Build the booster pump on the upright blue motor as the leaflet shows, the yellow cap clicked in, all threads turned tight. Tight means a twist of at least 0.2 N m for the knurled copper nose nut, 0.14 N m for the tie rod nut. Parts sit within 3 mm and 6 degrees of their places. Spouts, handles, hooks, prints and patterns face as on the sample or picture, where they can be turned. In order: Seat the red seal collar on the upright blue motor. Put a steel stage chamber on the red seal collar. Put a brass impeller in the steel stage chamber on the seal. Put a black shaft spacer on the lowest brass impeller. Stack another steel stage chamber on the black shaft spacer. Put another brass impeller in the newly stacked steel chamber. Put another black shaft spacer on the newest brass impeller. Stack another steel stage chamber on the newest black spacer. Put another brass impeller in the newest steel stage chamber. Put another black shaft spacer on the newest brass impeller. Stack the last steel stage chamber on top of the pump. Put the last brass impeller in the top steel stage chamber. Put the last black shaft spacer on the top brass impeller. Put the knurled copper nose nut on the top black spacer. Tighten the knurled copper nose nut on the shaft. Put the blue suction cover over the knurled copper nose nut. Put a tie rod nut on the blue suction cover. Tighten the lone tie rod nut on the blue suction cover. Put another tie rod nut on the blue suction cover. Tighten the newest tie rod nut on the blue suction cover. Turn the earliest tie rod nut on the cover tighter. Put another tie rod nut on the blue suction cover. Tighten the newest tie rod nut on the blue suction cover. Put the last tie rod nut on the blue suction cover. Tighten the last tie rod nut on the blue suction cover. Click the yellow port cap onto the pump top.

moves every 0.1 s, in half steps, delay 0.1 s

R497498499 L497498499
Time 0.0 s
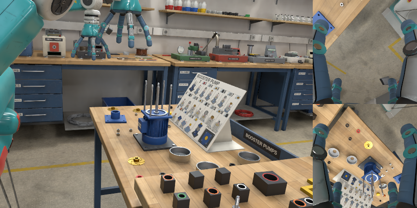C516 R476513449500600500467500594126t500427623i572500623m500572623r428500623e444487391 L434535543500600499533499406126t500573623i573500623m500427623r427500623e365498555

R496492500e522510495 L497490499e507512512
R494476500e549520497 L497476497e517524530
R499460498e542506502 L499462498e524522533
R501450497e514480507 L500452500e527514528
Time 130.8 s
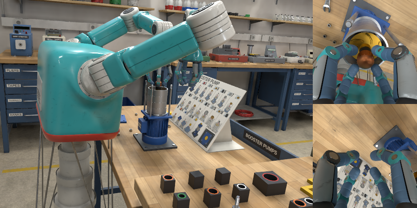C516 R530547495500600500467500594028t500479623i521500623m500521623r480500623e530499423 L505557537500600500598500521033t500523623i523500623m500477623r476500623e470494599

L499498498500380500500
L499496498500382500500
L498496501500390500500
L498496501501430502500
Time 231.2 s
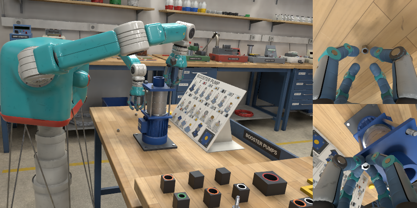C516 R519557529487599506470491595008t500490622i511500623m500512623r489500622e480511471 L481613625500600500526500404028t500520623i521500623m500479623r479500623e441533678

R497498499485612506500e494482502
R497498499485612506500r517499490
R497498499485612506500
R499498498485610506500e492482506
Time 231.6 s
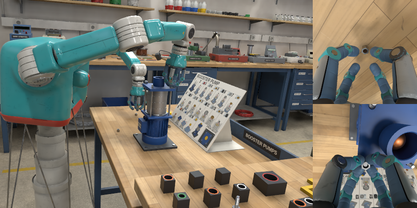C516 R519557529487599506551502586008t500490622i511500623m500512622r489500622e479508471 L481613625500600500526500404028t500520623i521500623m500479623r479500623e441533678

R499498498485610506500
R497498499485610506500
R499498498487610505500e492480506
R499498498487612505500
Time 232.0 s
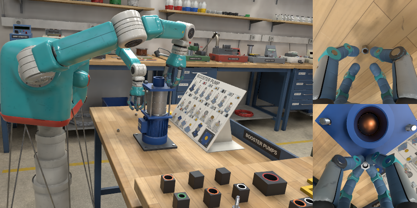C516 R518557530487599505595511530008t500490623i511500623m500511622r489500622e478505472 L481613625500600500526500404028t500520623i521500623m500479623r479500623e441533678

R497498499485612506500t500513492i481499488m500483490r516499491
R499498498485612506500e490480513
R499498498485612506500
R499498498487604505500t500510494i486499492m500487493r513499493
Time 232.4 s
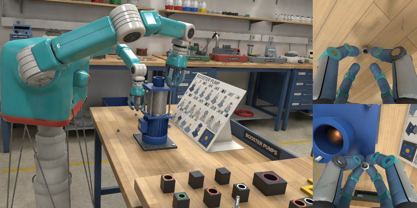C516 R518557530487599506585514449008t500489623i511500622m500511622r489500622e476501474 L481613625500600500526500404028t500520623i521500623m500479623r479500623e441533678

R501496497494564507500t500504498i495500498m500495498r505500498
R501496497500516506500t500499500i501500500m500501500r499500500
R501496497510456503500t500498500i502500500m500502500r498500499e506512500
R501496497516406498500t500497500i503500500m500503500r497500499
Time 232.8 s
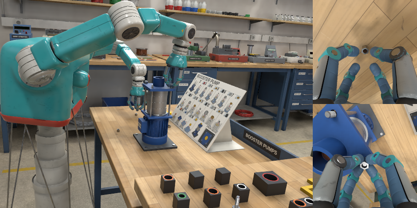C516 R519557530485599507555514418011t500487623i512500623m500512622r487500623e475500475 L481613625500600500526500404028t500520623i521500623m500479623r479500623e441533678

R499496498519386494500t500497499i504500500m500504500r496500499
R499496498520384492500t500495499i506500500m500506500r494500500e511518491
R497496499520382492500m500505501r495500501
R496496502520382492500t500499500i502500501m500502501r499500501
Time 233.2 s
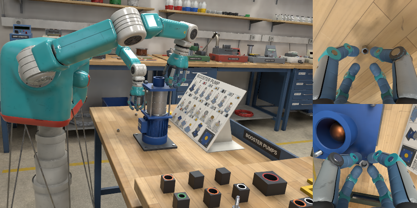C516 R519557529483598508596518477018t500484623i515500623m500515622r484500622e477504474 L481613625500600500526500404028t500520623i521500623m500479623r479500623e441533678

R498498501520384492500e507516495
R500498500520384492500
R498498501520382490500
R498498501520384490500
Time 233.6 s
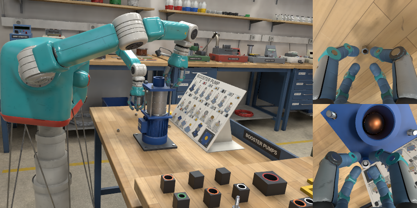C516 R519557529483598508571507570022t500482623i518500624m500518623r483500623e479509472 L481613625500600500526500404028t500520623i521500623m500479623r479500623e441533678

R497496499520384492500e506512498
R496498500520382492500
R496498502520382490500
R498498501520382490500e507516501
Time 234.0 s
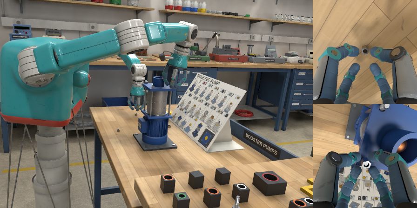C516 R519557529483598508492491599022t500483623i517500623m500518623r483500623e481513471 L481613625500600500526500404028t500520623i521500623m500479623r479500623e441533678

R498496501520382492500
R498496501520384492500
R497498499520384492500e504512500
R497498499520382490500t500504500i495500500m500496500r504500500
